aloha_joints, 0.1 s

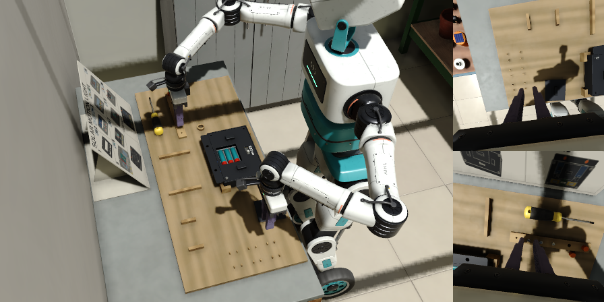R joints 89 28 -98 73 -88 82 41, 557 -171 914, 0 0 -100, 8 -100 0, 25. L joints 87 78 -82 120 -88 95 47, 368 354 985, 0 0 -100, 7 -100 0, 23. Torso joints 393. Base. Camera 665 1165 2312, -13 -63 -76, -98 20 0
[1.526, 1.363, -1.432, 2.100, -1.529, 1.657, 0.813, 0.18, 1.562, 0.488, -1.703, 1.277, -1.536, 1.435, 0.709, 0.20, 0.393, 0.000, 0.000, 0.000]

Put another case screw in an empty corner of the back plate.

[1.526, 1.363, -1.432, 2.100, -1.529, 1.657, 0.813, 0.18, 1.549, 0.483, -1.707, 1.270, -1.543, 1.422, 0.707, 0.20, 0.393, 0.000, 0.000, 0.000]
